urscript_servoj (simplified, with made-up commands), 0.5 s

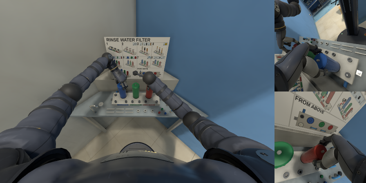R joints 34 12 -45 95 -3 -100 69, 566 -104 175, 0 0 -100, 87 -50 0, 51, tips 17 13 124, 24 79 125, 6 79 125, -10 43 56, -22 41 51. L joints 60 17 -55 49 89 -99 -103, 565 125 176, 0 0 -100, 63 77 0, 51, tips 16 -11 125, 24 -77 125, 6 -77 126, -10 -43 56, -22 -42 51. Torso joints 887. Base. Head 0 55. Camera 122 1 737, 57 0 -82, 0 -100 0
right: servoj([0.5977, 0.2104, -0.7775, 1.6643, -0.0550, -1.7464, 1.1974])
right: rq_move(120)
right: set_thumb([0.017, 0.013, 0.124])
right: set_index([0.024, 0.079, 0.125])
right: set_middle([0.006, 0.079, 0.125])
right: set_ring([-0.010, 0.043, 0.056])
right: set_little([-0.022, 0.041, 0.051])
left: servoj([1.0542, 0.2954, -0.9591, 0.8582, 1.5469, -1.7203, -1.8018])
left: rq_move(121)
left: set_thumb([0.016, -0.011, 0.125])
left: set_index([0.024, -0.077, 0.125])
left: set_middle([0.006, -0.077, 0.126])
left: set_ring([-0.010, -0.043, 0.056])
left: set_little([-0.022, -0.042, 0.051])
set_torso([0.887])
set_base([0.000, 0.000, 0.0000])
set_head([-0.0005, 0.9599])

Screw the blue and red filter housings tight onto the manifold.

right: servoj([0.5875, 0.2943, -0.7815, 1.7292, 0.0619, -1.6120, 1.0222])
right: rq_move(88)
right: set_thumb([0.017, 0.006, 0.125])
right: set_index([0.024, 0.086, 0.125])
right: set_middle([0.007, 0.086, 0.125])
right: set_ring([-0.010, 0.042, 0.057])
right: set_little([-0.021, 0.041, 0.052])
left: servoj([0.9841, 0.3722, -0.9004, 1.0127, 1.5354, -1.6051, -1.5589])
left: rq_move(83)
left: set_thumb([0.016, -0.004, 0.125])
left: set_index([0.025, -0.086, 0.125])
left: set_middle([0.006, -0.087, 0.126])
left: set_ring([-0.010, -0.042, 0.057])
left: set_little([-0.022, -0.041, 0.052])
set_base([0.000, 0.000, -0.0007])
